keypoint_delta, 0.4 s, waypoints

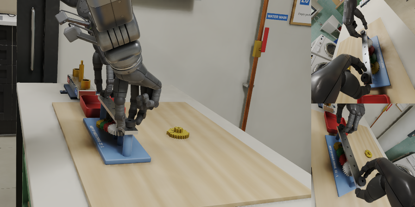R -29 255 745, 0 100 0, 46 1 89, 36, tips 15 21 124, 24 72 126, 6 72 126, -10 40 66, -22 40 59. L -104 254 958, 0 100 0, -62 0 78, 36, tips 15 -22 124, 24 -72 125, 7 -72 125, -10 -41 66, -22 -40 59. Base. Camera 355, 3 28 96, 99 -10 0

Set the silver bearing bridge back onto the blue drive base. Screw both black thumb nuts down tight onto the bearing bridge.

R501499501525499497479499501t500499500i500500500m500500500r500500499l500500500 L501500500484500482513500518t500500500i500500500m500501500r500501500l501501501 B500500500
